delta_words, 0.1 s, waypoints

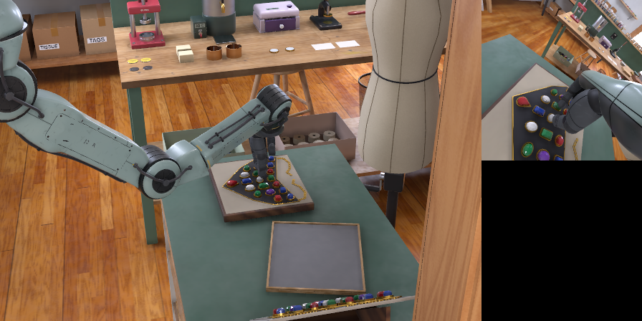R 25 934 1600, 2 100 -7, -16 8 98, 10, tips 20 34 148, 21 75 149, 8 52 89, -13 49 79. Camera 993, -1 49 87, 100 3 0

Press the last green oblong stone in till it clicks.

R right 1 up 1 near 4 tipnear 1 open 4t500500500i498509502m500499500r500500499
